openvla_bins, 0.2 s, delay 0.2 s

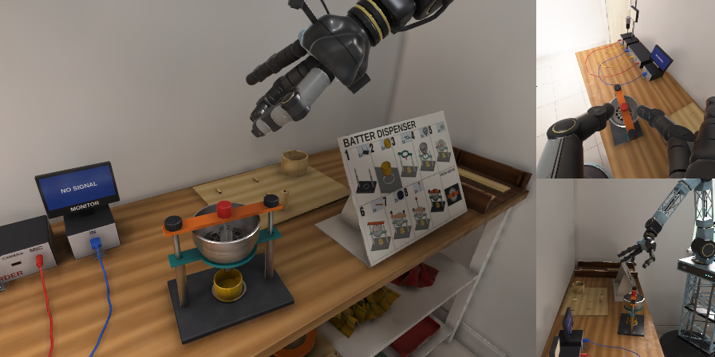R -6 -94 485, -75 62 26, -9 -47 88, 35, tips 0 -31 175, 30 125 157, 0 28 178, -30 125 157. Camera 520, 2 -88 -47

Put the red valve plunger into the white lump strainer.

done
